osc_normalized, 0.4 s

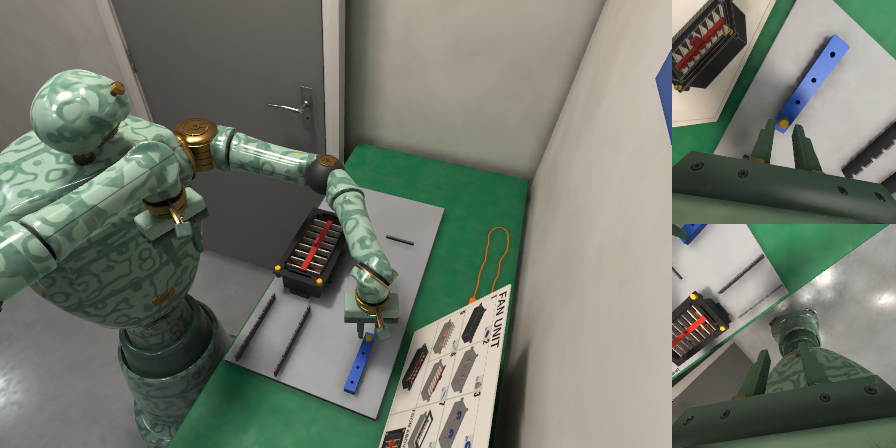R 312 30 293, 0 1 -100, -4 -100 -1, 40. L 605 236 59, 0 0 -100, -78 -63 0, 25. Camera 887 -198 918, -46 53 -71, 76 65 -1

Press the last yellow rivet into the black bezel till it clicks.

[0.000, 0.000, 0.000, 0.000, 0.000, 0.000, 0.28, 0.004, -0.002, -0.050, 0.002, 0.001, -0.011, 0.55]
